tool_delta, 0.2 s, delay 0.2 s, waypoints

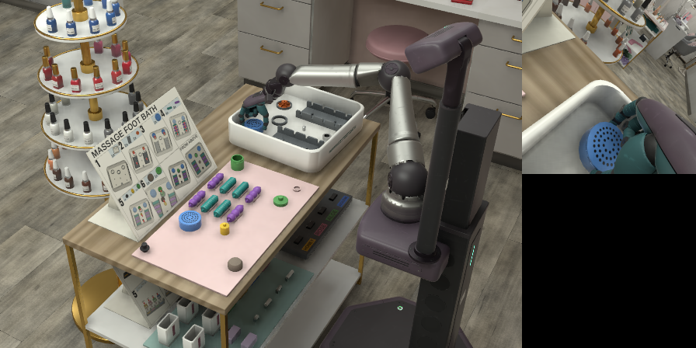R -23 1418 2179, 1 100 0, -94 1 34, 40, tips 14 9 124, 15 84 126, 6 44 65, -10 41 58, -21 40 53. Base. Camera 1474, 0 60 80, 100 0 0

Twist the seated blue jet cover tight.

R500500499499501600485t502517498i501485499m500501498r500500500l500500500 B500500500
